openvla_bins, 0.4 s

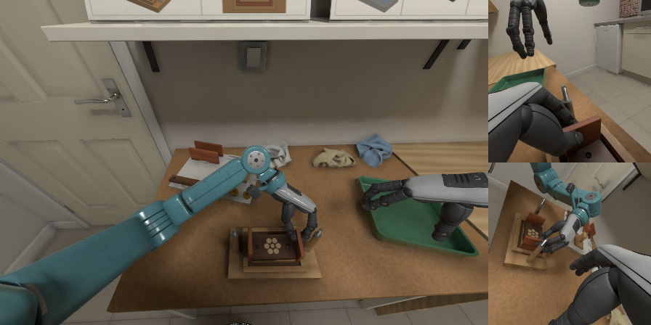R 315 113 328, 0 73 68, -81 -40 42, 96, tips 15 -12 123, 21 106 124, 4 106 125. L 135 184 407, 4 98 20, -99 2 10, 4, tips 15 -37 124, 20 -56 125, 5 -56 125. Base. Head 11 43. Camera 499, 0 -73 -68

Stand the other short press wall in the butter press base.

128 128 128 128 128 128 255 128 128 128 128 128 128 128 128 128 128 128 130 125 128 129 0 128 128 128 128 128 128 128 128 128 128 128 128 128 128
